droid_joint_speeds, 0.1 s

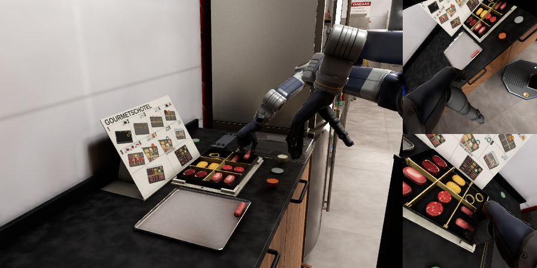R joints 87 81 -114 125 36 -69 83, 369 -332 58, -9 5 -99, 86 -50 -10, 4, tips 15 34 124, 16 61 125, 7 45 63, -11 43 56, -22 42 51. L joints -61 97 58 125 -100 -114 -100, 304 185 272, -30 22 -93, -76 53 37, 96, tips 15 12 123, 21 -106 124, 4 -106 125, -13 -107 122, -28 -104 102. Torso joints 670. Base. Camera 624 888 549, -5 -95 -31, -100 7 -3

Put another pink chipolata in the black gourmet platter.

[-0.01, -0.13, -0.13, -0.09, -0.18, 0.05, 0.02, 1.00, 0.000, 0.000, 0.000, 0.000, 0.000, 0.000, 0.000, 0.000, 0.000, 0.000, 0.000, 0.000, 0.000, 0.000, 0.000, 0.00, 0.00, 0.00, -0.01, 0.00, 0.00, 0.01, 0.00, 0.000, 0.000, 0.000, 0.000, 0.000, 0.000, 0.000, 0.000, 0.000, 0.000, 0.000, 0.000, 0.000, 0.000, 0.000, -0.001, 0.000, 0.000, 0.00]
